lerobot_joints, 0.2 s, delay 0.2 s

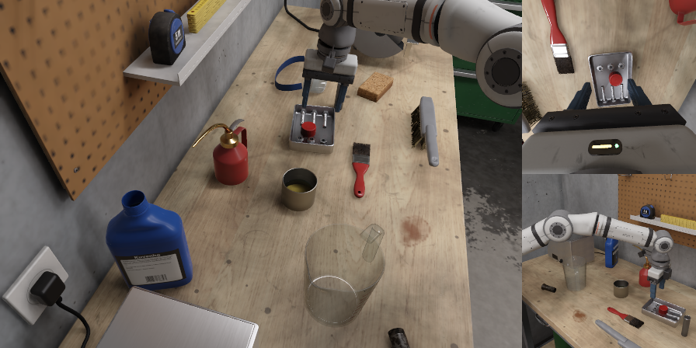R joints 44 59 47 4 73 -143, 598 -494 1016, 6 4 -100, 99 14 6, 67. Torso joints 556. Camera 513 263 1546, 20 -67 -72, -96 -30 0
{"j1.pos": 43.8, "j2.pos": 58.6, "j3.pos": 47.2, "j4.pos": 4.2, "j5.pos": 73.5, "j6.pos": -143.2, "grip.pos": 61, "t1.pos": 555.9}

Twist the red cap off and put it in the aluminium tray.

{"j1.pos": 43.8, "j2.pos": 56.7, "j3.pos": 49.4, "j4.pos": 4.2, "j5.pos": 73.3, "j6.pos": -143.2, "grip.pos": 70, "t1.pos": 555.9}
